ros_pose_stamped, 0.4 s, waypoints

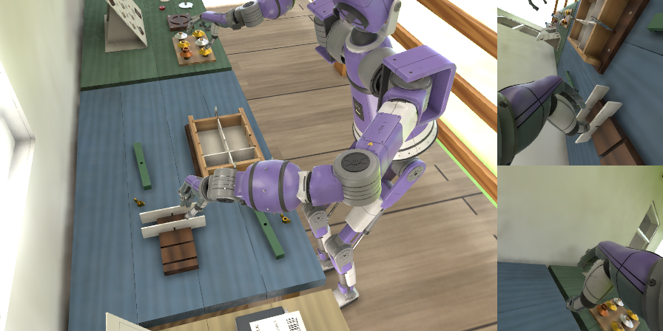R 394 -531 223, 52 -22 -83, 55 -66 52, 67, tips 15 6 124, 23 88 125, 6 88 125, -10 40 66. L 631 114 75, 54 -7 -84, 12 99 -1, 26, tips 15 -26 125, 24 -67 125, 6 -67 125, -10 -40 66. Base. Camera 749 875 946, -26 -68 -69, -93 37 0
right_pose: {position: {x: 0.3942, y: -0.5308, z: 0.2231}, orientation: {x: 0.887, y: 0.356, z: 0.208, w: 0.208}}
right_gripper: {position: 0.0671}
right_thumb: {thumb_x: 0.0149, thumb_y: 0.0056, thumb_z: 0.1241}
right_index: {index_x: 0.0234, index_y: 0.0878, index_z: 0.1254}
right_middle: {middle_x: 0.0060, middle_y: 0.0876, middle_z: 0.1251}
right_ring: {ring_x: -0.0098, ring_y: 0.0396, ring_z: 0.0656}
left_pose: {position: {x: 0.6309, y: 0.1136, z: 0.0746}, orientation: {x: 0.056, y: 0.958, z: -0.019, w: 0.282}}
left_gripper: {position: 0.0260}
left_thumb: {thumb_x: 0.0149, thumb_y: -0.0261, thumb_z: 0.1247}
left_index: {index_x: 0.0240, index_y: -0.0672, index_z: 0.1254}
left_middle: {middle_x: 0.0060, middle_y: -0.0672, middle_z: 0.1255}
left_ring: {ring_x: -0.0102, ring_y: -0.0398, ring_z: 0.0656}
base: {forward: 0.0000, left: 0.0000, turn_left: 0.000}

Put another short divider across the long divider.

right_pose: {position: {x: 0.3940, y: -0.5311, z: 0.2229}, orientation: {x: 0.887, y: 0.356, z: 0.208, w: 0.208}}
right_gripper: {position: 0.0674}
right_thumb: {thumb_x: 0.0146, thumb_y: 0.0057, thumb_z: 0.1240}
right_index: {index_x: 0.0234, index_y: 0.0876, index_z: 0.1254}
right_middle: {middle_x: 0.0059, middle_y: 0.0875, middle_z: 0.1251}
left_pose: {position: {x: 0.6318, y: 0.1156, z: 0.0649}, orientation: {x: 0.055, y: 0.957, z: -0.016, w: 0.283}}
left_gripper: {position: 0.0257}
left_thumb: {thumb_x: 0.0151, thumb_y: -0.0261, thumb_z: 0.1247}
left_ring: {ring_x: -0.0102, ring_y: -0.0398, ring_z: 0.0654}
base: {forward: 0.0001, left: 0.0002, turn_left: 0.000}
